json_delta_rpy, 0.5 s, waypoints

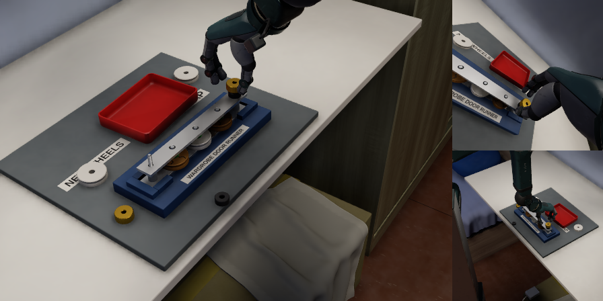R 239 -460 104, 1 -4 -100, 34 -94 4, 34, tips 15 22 124, 24 71 125, 6 71 125. Base. Camera 600 249 639, -34 -68 -65, -88 47 -3

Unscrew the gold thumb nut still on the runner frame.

{"arm": {"position": {"x": -12.8, "y": -8.8, "z": -3.2}, "rotation": {"roll": 3.9, "pitch": -10.5, "yaw": -16.5}, "thumb": {"thumb_x": 0.2, "thumb_y": 0.3, "thumb_z": 0.0}, "index": {"index_x": -0.5, "index_y": -0.1, "index_z": 0.2}, "middle": {"middle_x": 0.4, "middle_y": 0.1, "middle_z": 0.4}}}
